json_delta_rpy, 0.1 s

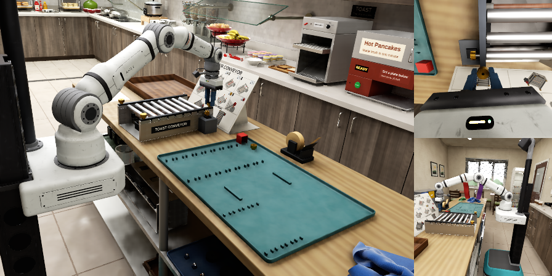R 715 294 129, 0 0 -100, -16 99 0, 26. Base. Camera -152 -1054 635, 50 77 -39, 85 -52 6

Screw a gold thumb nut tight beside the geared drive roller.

{"arm": {"rotation": {"roll": 0.0, "pitch": 0.0, "yaw": -12.7}, "grip": 0.00}}
